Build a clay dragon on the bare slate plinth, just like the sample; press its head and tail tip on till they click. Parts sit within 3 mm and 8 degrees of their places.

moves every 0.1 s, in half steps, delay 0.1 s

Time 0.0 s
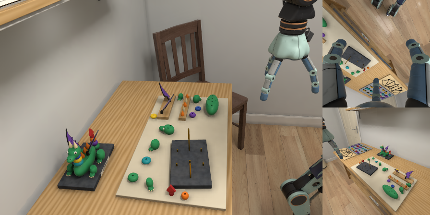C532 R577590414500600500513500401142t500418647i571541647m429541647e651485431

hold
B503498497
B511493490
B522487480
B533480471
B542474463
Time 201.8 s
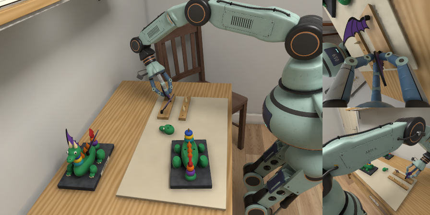C532 R494649521541579455490553584013t500488647i513508647m487508646e534559510

Rt500505500i495497500m504498500
Rt500506500i499499500m504498500
Rt500500499m505497500
Rm505497500
Ri499499499m505497499
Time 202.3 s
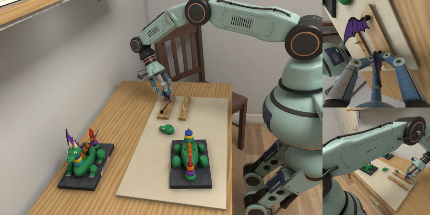C532 R494649521541579455490553584005t500491647i512507648m492504647e534559510

Rt500506498i494497497m503499497
Rt500509497i489494495m508497495
Rt500511495i486492492m511495492
Rm511494493
hold
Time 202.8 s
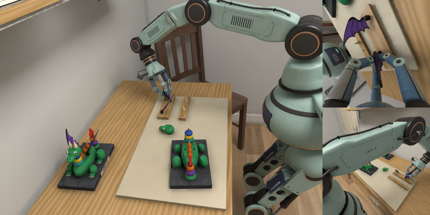C532 R494649521541579455490553584001t500494646i510506647m493504646e534559510

Rt500509496i488492493
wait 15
R501494501
R501486501
R499480501
R500476500499498501500
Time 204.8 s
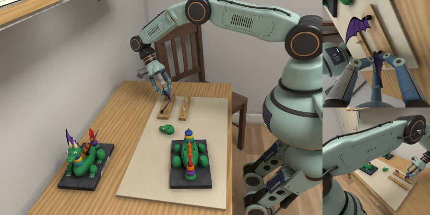C532 R494647521541579455490553584001t500494647i510506647m494504646e534557510

R501460496497490508500
R506440486495480518500
R512418461495462532500
R519408434494446545500
R524414413494432551500
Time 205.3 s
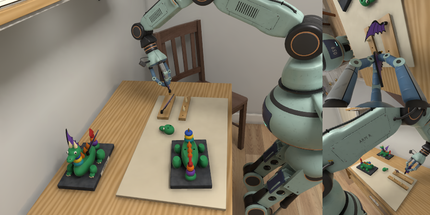C532 R497627511531588464448547571001t500494647i510507647m493504646e541531501

R527428401496424554500
R528444400499420551500
R528454400503416550500
R528464403508414545500
R527470404512414541500
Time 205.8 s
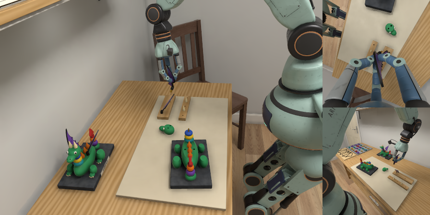C532 R503616487510598481402513515001t500494647i510507647m493504646e562500479

R526478406516414537500
R526482406519412534500
R527486404525412532500
R527490401529412527500
R527494401532414525500
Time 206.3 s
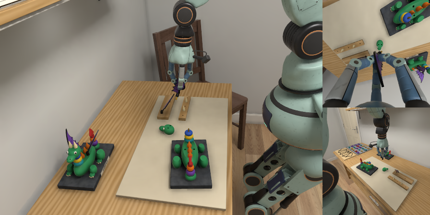C532 R510611461485599501423490437001t500494647i510507647m493504646e581489466

R528500400534416520500t500509495i489491494
R530508399539418515500
R529518397542422512500
R530532393547422511500
R530546393549424508500
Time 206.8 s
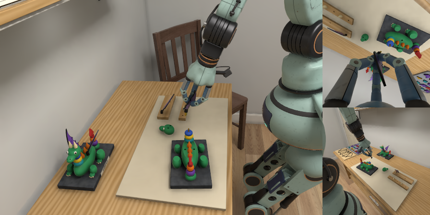C532 R517615434463591520489517402001t500494646i510506648m494504646e582490454

R524562410544436505500
R518572432538450502500
R509562463527468502500
R506546486516480502500
R503526497506490500500
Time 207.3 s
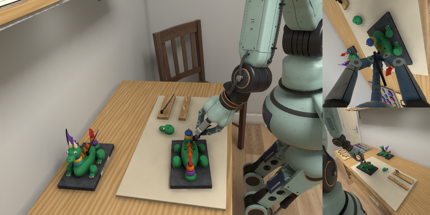C532 R521631418450581529527547416001t500494646i510506648m494504646e570501432

Ri489491492
hold
Ri489491493
hold
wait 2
R496504501500502492500
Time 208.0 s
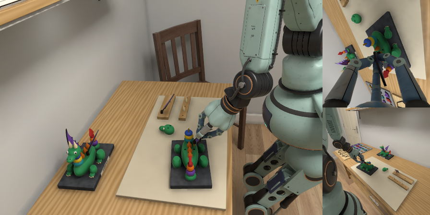C532 R521632418450582529528547416001t500494646i511506647m494504646e570502431

R492506500499506487500
R490508498499506487500
R493510498500504492500
hold
hold
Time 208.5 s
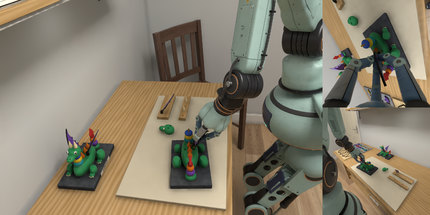C532 R519634418458586531528544415001t500494646i511506647m494504646e567503432

R500500500
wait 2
R500504500
R500508500497500500500
R500510500
R500510500500500500500
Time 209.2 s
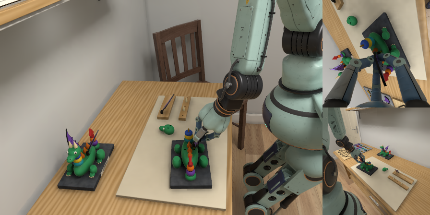C532 R519635418458586530528543414001t500494646i511506647m494504646e567504431

hold
hold
hold
R500508500
R500514500
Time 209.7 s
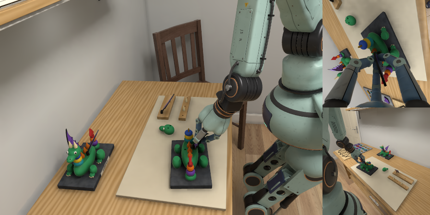C532 R519637418458586530528544415001t500494646i511506647m494504646e566505430

R500510500
hold
R500502500
hold
Rt500506497i491493495m507495496
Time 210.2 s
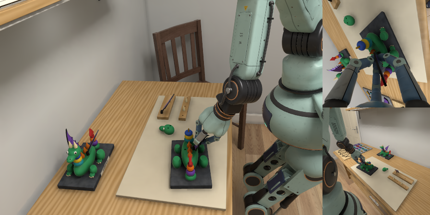C532 R519638418458586530528544415001t500494646i511506647m494504646e565505430

Rt500502499i497498499m503498499
Rt500499500i501501500m499501500
Rt500497500i503502500m497502500
Rt500495500i504502500m496503500
Rt500481500i514508499m487508500
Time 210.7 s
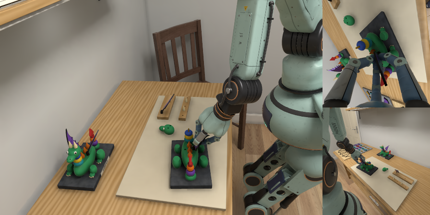C532 R519638418458586530528544415008t500491647i514508648m491506646e565506429

Rt500482500i511507499m487507500
Rt500488500i506504499
Rt500497500i501500500
hold
R500498500
R504486496
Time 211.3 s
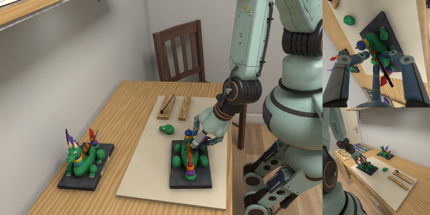C532 R519638418458586530528544415036t500474647i523513647m478513646e565505430

R513472490
R523452483
R529438478
R524442482
R516458493500504500500
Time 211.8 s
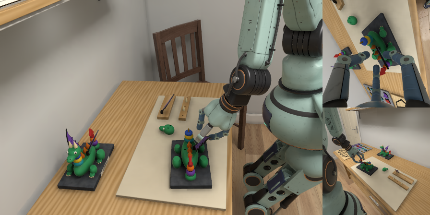C532 R524626414458586530528543414036t500474647i523513647m478513646e575498434

R501478521500512503500
R486496552499520504500
R470512584498534510500
R460522605498548516500
R454532614498560521500
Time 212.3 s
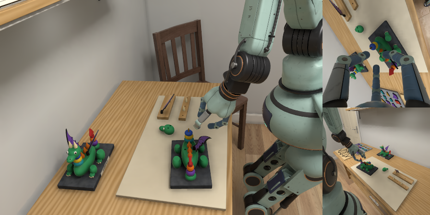C532 R521624428460584537507543410036t500474647i523513647m478513646e572497440

R453536615498566527500
R451538617499570534500
R451542617501570538500
R451544617502564540500
R451544614502558540500
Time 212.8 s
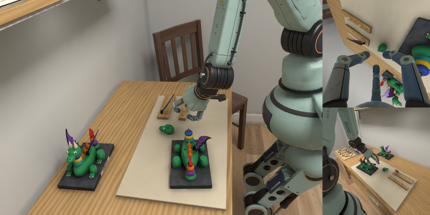C532 R508634460467574558443533425036t500474647i523513647m478513646e553509444

R454544605502548537500
R460542594504538533500
R471534570504524521500
R481526544501512513500
R491514522501506507500
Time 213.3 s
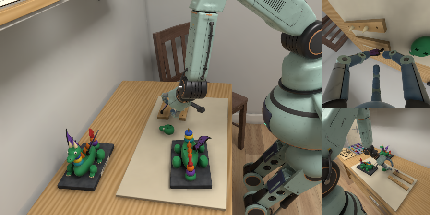C532 R498644485472565571414515451036t500474647i523513647m478513646e540521451

hold
hold
hold
hold
R503476500
R509448497
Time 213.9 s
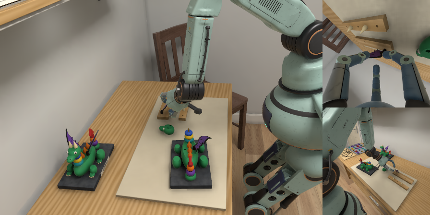C532 R498643486471564571413513453036t500474647i523513647m478513646e540520452

R523432495
R534428495
R545430492
R550438491
R543452492
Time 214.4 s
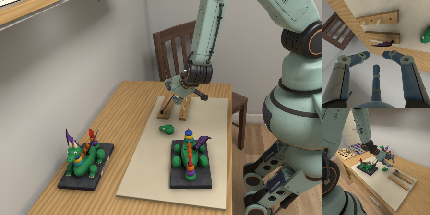C532 R506626485471564571413513453036t500474647i523513647m478513646e556504453

R533468493
R517484497
hold
R500500500
R500500500
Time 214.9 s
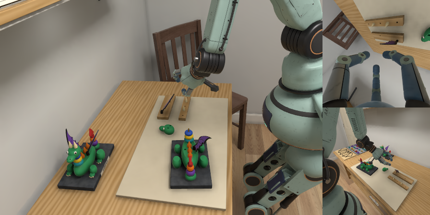C532 R512620484471564571413513453036t500474647i523513647m478513646e561500454

hold
hold
R486518500
R470538501499500501500
R456560501497500503500
R450576501496498504500
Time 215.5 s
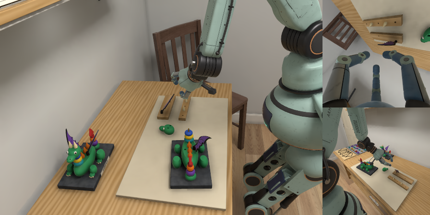C532 R507628484471564571413512453036t500474647i523513647m478513646e553507452

R455578508496498504500
R462568512
R471552517497498503500
R484534515
R494516511
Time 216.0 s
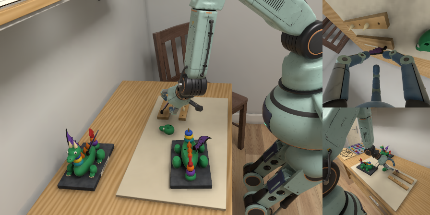C532 R497643487469565569413509452036t500474647i523513647m478513646e540520453

hold
hold
hold
hold
R493508510
R486516517
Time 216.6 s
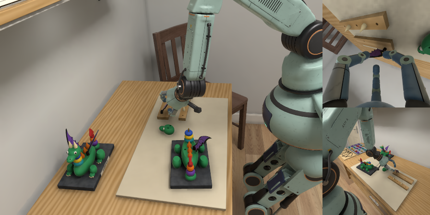C532 R497645488468565569413509451036t500474647i523513647m478513646e539521454

R485522522
R488522522
R491520520
R494514514
R497508508
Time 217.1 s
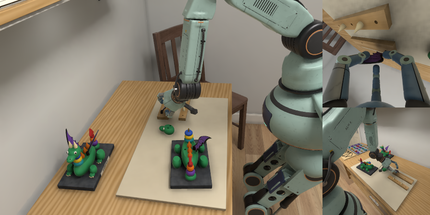C532 R493650494468565569413509452036t500474647i523513647m478513646e536526457

hold
R500500500
hold
Rt500506500i495497500m504498500
hold
Rt500506500i495497500m504498500
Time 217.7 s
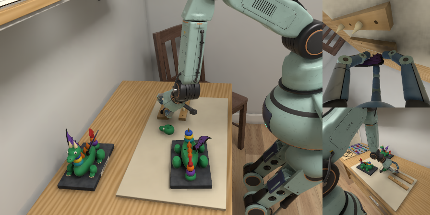C532 R493651494468565569413509451027t500479647i519511647m481511646e535526457

Rt500506500i495497500m504498500
Rt500505500i495497500m504498500
Rt500506500i495497500m504498500
Rt500506500i494497500m504497500
Rt500506499i494497499m504497500
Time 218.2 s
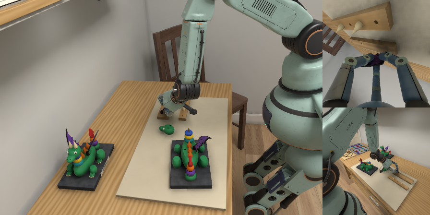C532 R493651494468565569413509451011t500488647i512506647m486508647e535526457

Rt500506499i494497499m504497500
Rt500505500i495497500m504498500
Rt500504500i495498500m501500500
Rt500501500i498499499m502499499
Rt500503497i495497496m507496496
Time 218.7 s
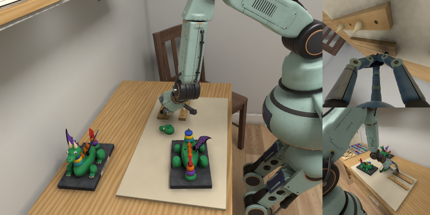C532 R493651494468565569413509451004t500493647i507504648m488507647e535526457

Rt500506496i491495494m511494494
Rt500508495i489494492m512493493
Ri489494493
Rm511494494
hold
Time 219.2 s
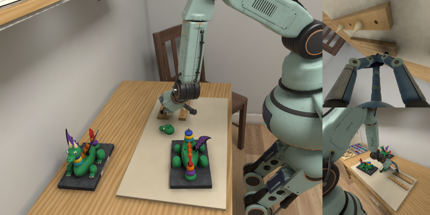C532 R493651494468565569413509451001t500493646i506503646m490506646e535527457

hold
R500492500
R500486500
R501482501
R501480499499502501500
R502470487489510505500
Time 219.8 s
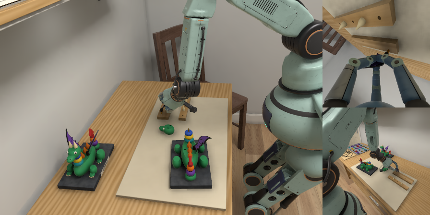C532 R493647494468565569413508452001t500493646i506503646m490506646e538523458

R502462470474522511500
R505456448457540519500
R507458432444556523500
R505460428439568523500
R504466432437572519500
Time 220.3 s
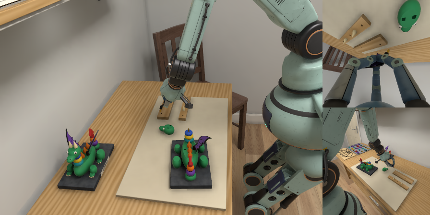C532 R496637480479585549402480493001t500493646i506503646m490506646e550509459

R502472436440576513500
R502476442445580506500
R502478445448582498500
R502482445449582494500
R502484445454584487500
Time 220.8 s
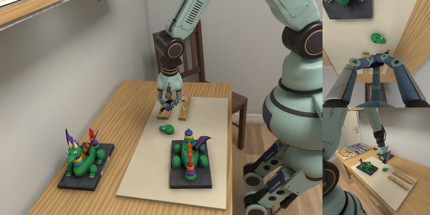C532 R498631462497600509428491569001t500493646i506503646m490506646e556503463

R505484445455586477500
R505484442457586470500
R504486441461584463500
R505488439465582456500
R505490436468578450500
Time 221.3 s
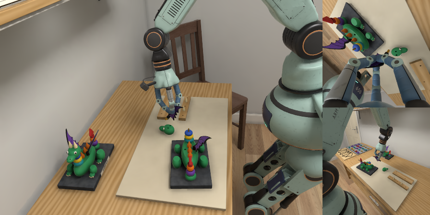C532 R500626443518591464509535593001t500493646i506503646m490506646e551508467

R508492431470576443500
R510494427474572439500
R510496424478562437500
R508502425483550442500
R505516445488534459500
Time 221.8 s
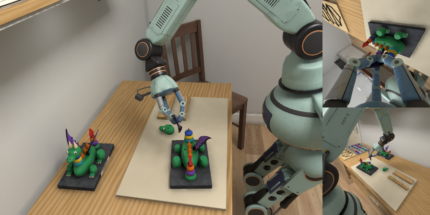C532 R502624424531570436570529565001t500493646i506503646m490506646e542517467

R505528470493518476500
R503538489496508487500
R501540496
R500524500
hold
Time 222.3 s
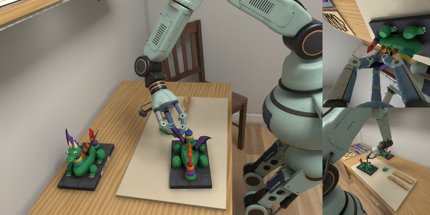C532 R503632420534564431578522558001t500493646i506503646m490506646e536525466

hold
hold
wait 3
R499512499497496497500
R496520499496492496500
R496514499496492496500
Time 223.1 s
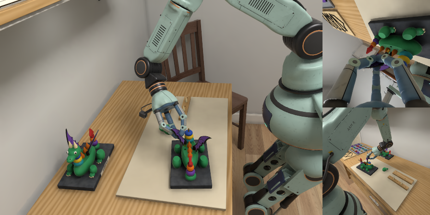C532 R503634420536562431577522559001t500493646i506503646m490506646e534528466

hold
hold
hold
R500504500500502500500
R500510500
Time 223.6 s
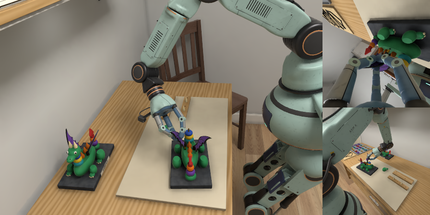C532 R502635420538561431576522561001t500493646i506503646m490506646e533530466

R500512500
R500508500
R500504500
hold
hold
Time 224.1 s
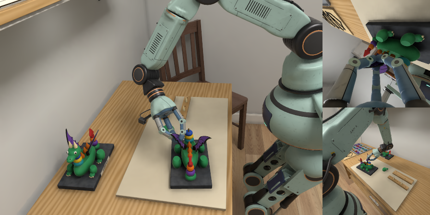C532 R502637420538561430577522561001t500493646i506503646m490506646e532531466

R500508500
R500516500
R500512500
hold
hold
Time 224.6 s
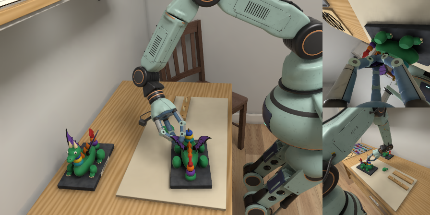C532 R502639420538561430577522561001t500493646i506503646m489505646e531533466

Rt500506498i492496496m509496496
Rt500502499i497499499m503498499
Rt500499500i501501500m499501500
Rt500497500i503502500m498502500
Rt500495499i504503499m496503499
Rt500483500i514509500m486509499
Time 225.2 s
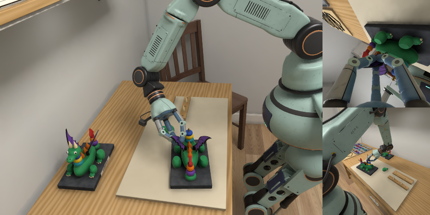C532 R502639420538561430577522561006t500491646i508504646m487507647e531533466

Rt500477501i520512501m482511500
Rm488508501
Rt500491500
Rm499501500
hold
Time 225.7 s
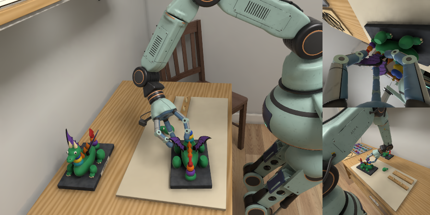C532 R502639420538561430577522561050t500467646i529517647m471517647e531533466

hold
R500498503
R494492511
R488482522
R481472535501498504500
R478468546501492513500
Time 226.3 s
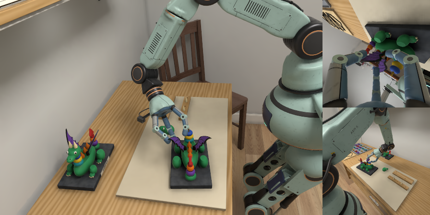C532 R499634426537562431575523562051t500467646i529517647m471517647e532531468

R481480561504472535500
R486496569506452558500
R492508566510440568500
R496516562513432568500
R498522558517424564500
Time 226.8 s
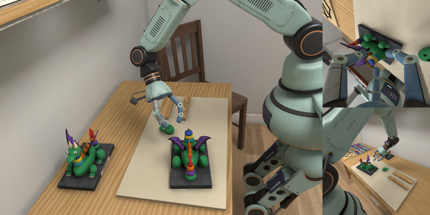C532 R496635442527582450525544586051t500467646i529517647m471517647e539521471

R499524554522420560500
R501528550523418553500
R501532550526416547500
R501540550529414539500
R502544548531418532500
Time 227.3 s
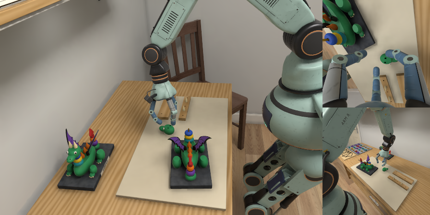C532 R495646459507599487434514574051t500467646i529517647m471517647e544515468

R502544534527436522500
R501538518518458513500
R501524507510480507500
hold
hold
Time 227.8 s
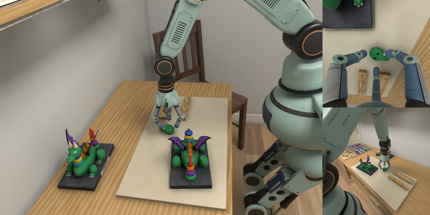C532 R495652464500600500416500554051t500467646i529517647m471517647e542517466

hold
hold
R499518501
R499534501501498499500
R499536501
R499528499
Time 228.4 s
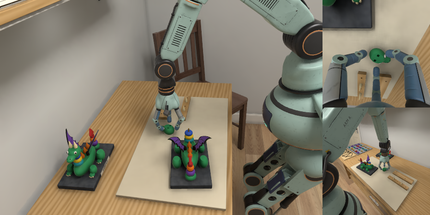C532 R495657464501600500416500554051t500467646i529517647m471517647e539521466

R500516500
hold
hold
hold
Rt500505500i495497500m504497500
hold
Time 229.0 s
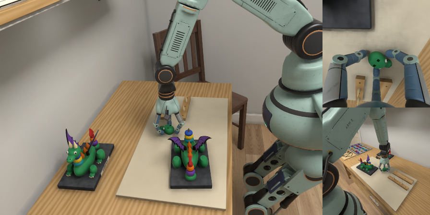C532 R495660464500600501416500554050t500467646i529517647m471517647e538522466

Rt500505500i495497500m504497500
Rt500505500i495497500m504498500
Rt500499500i499499500m504498500
Rt500504498i493496497m505497498
Rt500515494i481489490m518490491
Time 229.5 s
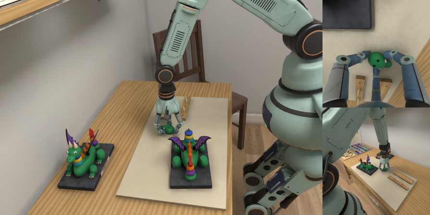C532 R495660464500600501416500554039t500472646i524514647m476513647e538522466

Rt500521491i475486486m524487487
Rt500519492i476486487
hold
Ri477486488
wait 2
R501474496500508500500
R504446487500520500500
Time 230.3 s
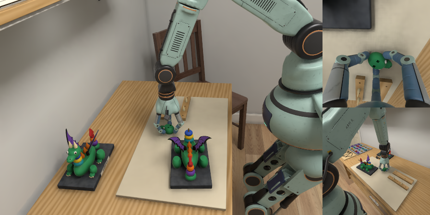C532 R495659464501600501416500554036t500474646i523513646m477513646e539521466

R516422468499538499500
R528410448500556497500t500519492i475486487m524487487
R534406434500570497500t500522490i472484484m527485484
R541412424499578496500t500524488i470482481m530483481
R545424417499578496500t500525488i469481480m532483480
